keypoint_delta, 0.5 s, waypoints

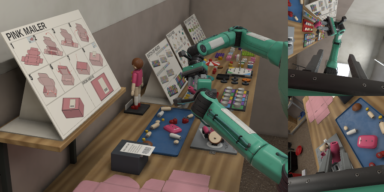R 225 583 1692, -14 62 -77, -76 43 49, 19. L 226 479 1430, 11 0 99, 0 -100 0, 60. Base. Camera 773, 0 34 94, 100 -1 0

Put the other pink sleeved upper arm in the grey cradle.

R511475418494379463513348430 L509499582 B500500500
